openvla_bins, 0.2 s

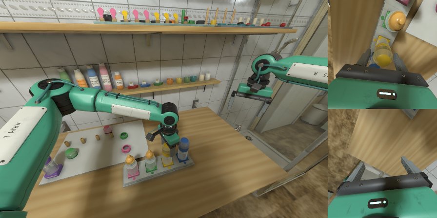R 376 8 516, 0 83 55, -87 -27 41, 110. L 17 191 534, -1 83 55, -49 -49 73, 68. Base. Camera 1460, 0 -83 -55

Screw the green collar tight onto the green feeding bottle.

128 128 128 128 128 128 255 128 116 120 128 127 126 157 128 128 128
